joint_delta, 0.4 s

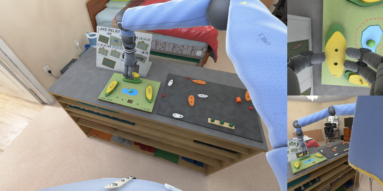R joints 97 -5 -111 72 -71 13 -8, 799 231 84, 0 0 -100, -100 7 0, 39, tips 0 -31 159, 15 30 160, -15 30 160. Torso joints 770. Base. Camera 133 14 719, 61 12 -78, 20 -98 0

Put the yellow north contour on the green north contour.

R497500498492500510484485t500506497i500495498m500496499 B500500500
